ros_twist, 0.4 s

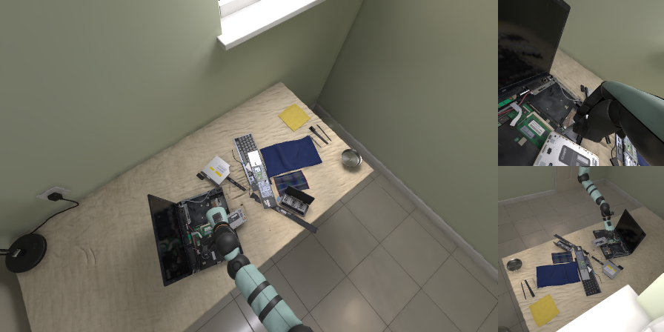R 425 20 882, 9 0 -100, 99 -13 9, 0, tips 15 38 124, 21 53 126, 5 51 124, -12 43 55, -28 40 51. Base. Camera 246 -34 1777, 30 -22 -93, -59 -81 0

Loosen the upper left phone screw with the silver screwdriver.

twist: {linear: {x: 0.004, y: -0.001, z: 0.001}, angular: {x: 0.00, y: 0.00, z: -1.25}}
gripper: {position: 0.000}
thumb: {thumb_x: 0.001, thumb_y: 0.016, thumb_z: -0.009}
index: {index_x: 0.000, index_y: -0.005, index_z: -0.002}
middle: {middle_x: 0.000, middle_y: -0.004, middle_z: -0.002}
ring: {ring_x: 0.000, ring_y: 0.000, ring_z: 0.000}
little: {little_x: 0.000, little_y: 0.000, little_z: 0.000}
cmd_vel: {linear: {x: 0.000, y: 0.000}, angular: {z: 0.000}}
